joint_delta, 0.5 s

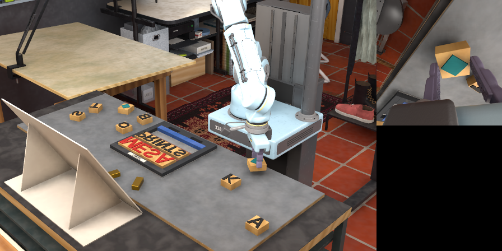R joints -16 34 34 114 -41 46 -87, 404 301 59, 0 0 -100, 61 79 0, 43. Torso joints 499. Base. Camera 1501 1130 855, -62 -64 -45, -71 70 -1

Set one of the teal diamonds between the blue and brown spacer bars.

R622421499576562476493491 B500500500
